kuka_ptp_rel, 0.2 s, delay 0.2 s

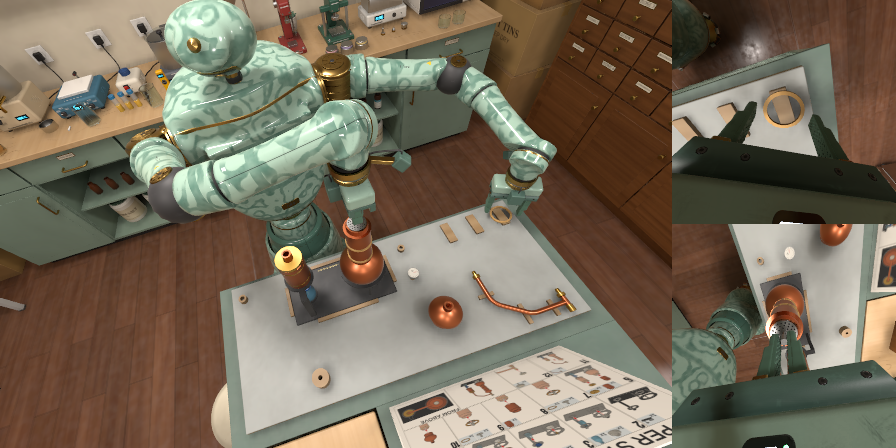R joints 117 -6 -82 66 -122 129 -50, 463 80 317, 0 -1 -100, 98 -21 0, 11. L joints 90 66 -96 70 -115 90 -63, 507 523 49, 1 0 -100, 66 75 1, 73. Torso joints 313. Base. Camera 779 -60 804, -54 16 -83, 47 88 -13

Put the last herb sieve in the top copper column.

R: PTP_REL {A1 -0.12, A2 0.20, A3 -0.06, A4 0.14, A5 0.05, A6 -0.15, A7 0.01}
R: GRIP(6.8)
L: PTP_REL {A1 -0.14, A2 -0.14, A3 -0.02, A4 -0.08, A5 0.01, A6 -0.16, A7 0.14}
